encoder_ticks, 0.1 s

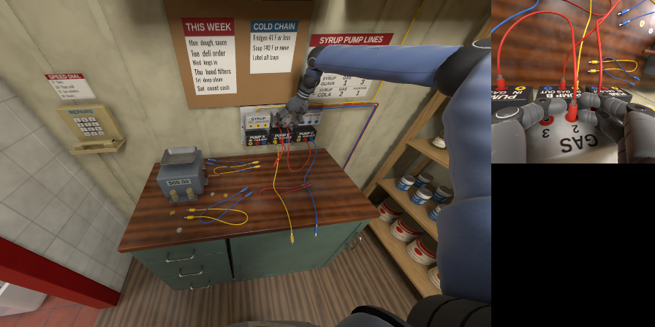R joints 110 42 -114 76 -68 25 35, 951 -354 1153, 14 27 -95, -6 96 26, 18, tips 0 -21 159, 15 20 160, -15 19 160. Torso joints 782. Base. Camera 142 -19 1606, 75 -10 -65, -13 -99 0
3304,2531,756,2911,1274,2331,2443,18,0,-21,159,15,20,160,-15,19,160,782,0,0,2048

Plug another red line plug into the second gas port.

3304,2531,757,2911,1274,2330,2443,22,0,-23,158,15,23,160,-15,21,160,782,0,0,2048
